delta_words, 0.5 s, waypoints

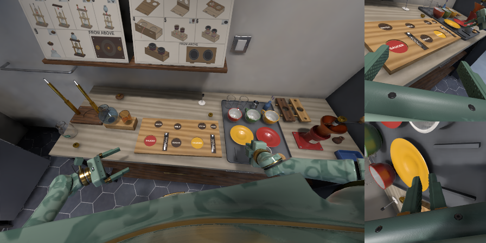R 339 662 300, 4 73 68, -4 68 -73, 13. L -269 603 211, 81 19 56, 58 -12 -81, 110. Base. Camera 723, 0 82 57, 100 0 0

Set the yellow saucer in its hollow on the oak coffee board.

R left 1 down 35 away 28 tipaway 0 L right 0 B500500500
